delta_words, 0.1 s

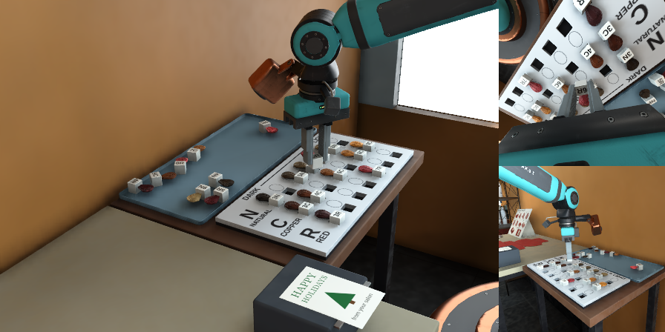R 108 512 1017, 0 100 0, -91 0 -42, 21. Base. Camera 589, -1 46 89, 100 3 0

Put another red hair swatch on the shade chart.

R right 65 down 11 near 5 ccw 21 close 10
